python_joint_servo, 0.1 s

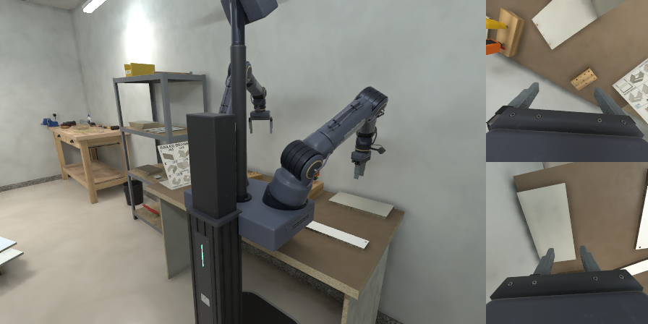R joints 11 51 15 71 -35 62 -70, 594 -236 191, 2 2 -100, -100 8 -1, 50. L joints -39 30 -64 86 10 64 5, 503 319 368, 14 3 -99, -46 89 -4, 110. Torso joints 583. Base. Camera -659 -594 597, 71 65 -27, 67 -74 -1
right.servo_j([0.186, 0.897, 0.257, 1.234, -0.607, 1.082, -1.215])
right.gripper.move(0.050)
left.servo_j([-0.677, 0.530, -1.114, 1.498, 0.174, 1.123, 0.092])
left.gripper.move(0.110)
torso.move(0.583)
base.move(0.000, 0.000, 0.000)

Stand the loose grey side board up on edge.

right.servo_j([0.246, 0.922, 0.238, 1.217, -0.548, 0.957, -1.076])
right.gripper.move(0.090)
left.servo_j([-0.734, 0.520, -1.099, 1.396, 0.165, 1.229, 0.136])
